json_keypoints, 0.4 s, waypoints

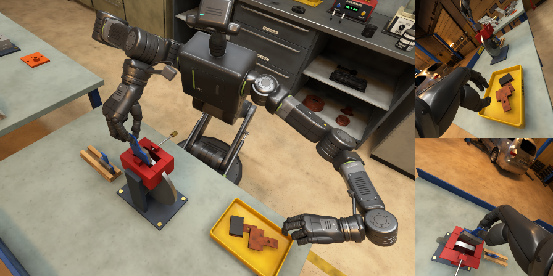R 594 25 352, 3 18 -98, 98 -21 -1, 0, tips 16 39 124, 24 52 125, 6 53 124, -10 43 56, -22 42 51. L 495 507 141, 14 -34 -93, -35 86 -37, 21, tips 15 -29 124, 24 -65 125, 6 -65 125, -10 -40 66, -21 -39 60. Base. Camera 882 351 828, -62 -25 -74, -48 87 10
{"right": {"points": [590.6, 3.3, 470.1, 584.7, 27.6, 352.3, 604.2, 23.3, 352.2], "thumb": [16.1, 39.3, 123.6], "index": [24.3, 52.2, 125.2], "middle": [6.0, 52.5, 124.3], "ring": [-10.4, 42.5, 55.8], "little": [-21.9, 41.7, 50.8]}, "left": {"points": [478.3, 548.6, 252.0, 488.0, 524.7, 133.1, 502.3, 489.8, 148.2], "thumb": [14.8, -28.9, 124.3], "index": [23.6, -64.5, 125.1], "middle": [6.4, -64.5, 125.0], "ring": [-9.9, -40.3, 65.9], "little": [-21.5, -39.4, 59.7]}, "base": [0.0, 0.0, 0.000]}

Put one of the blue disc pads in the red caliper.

{"right": {"points": [586.7, 1.8, 460.5, 580.9, 27.6, 343.0, 600.7, 24.5, 343.0], "thumb": [25.0, 85.1, 93.2], "index": [15.5, 24.3, 107.3], "middle": [4.0, 28.5, 107.2], "ring": [-10.6, 42.8, 55.5], "little": [-21.4, 41.3, 51.0]}, "left": {"points": [478.2, 548.0, 252.3, 487.9, 524.1, 133.4, 502.2, 489.3, 148.5], "thumb": [14.7, -29.0, 124.3], "index": [23.7, -65.2, 124.9], "middle": [6.4, -65.3, 125.0], "ring": [-9.9, -40.3, 66.0], "little": [-21.3, -39.5, 59.3]}}
